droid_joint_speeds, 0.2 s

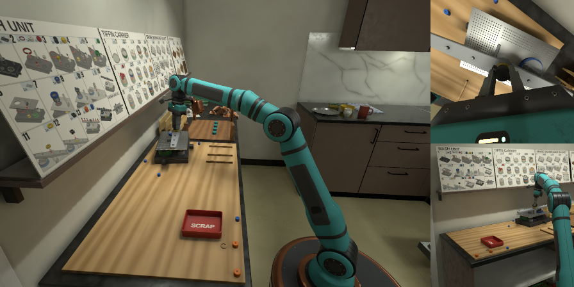R joints 33 27 57 8 93 105, 799 -450 173, 11 10 -99, 66 -75 0, 29. Camera 575 646 579, 1 -91 -42, -100 -2 2

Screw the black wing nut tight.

[-0.03, -0.09, 0.14, -0.13, -0.24, 1.51, 0.82]
